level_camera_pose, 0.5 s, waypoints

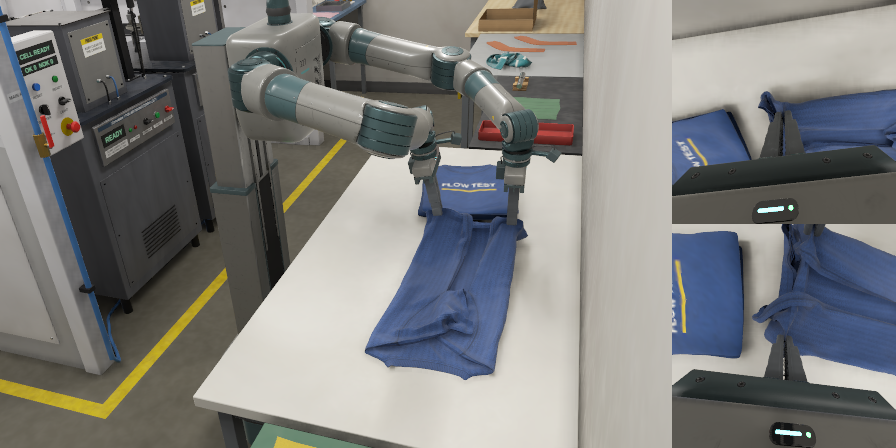R 215 772 1433, 20 98 4, -29 10 -95, 3. L 394 772 1358, 3 99 10, -29 10 -95, 5. Base. Camera 1687, -4 49 87, 100 7 0
R554693608520598504471510405003 L598693590503599510471510405005 B500500500

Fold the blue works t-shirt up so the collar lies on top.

R558681615522597512477517404000 L603681599503599511472511405007
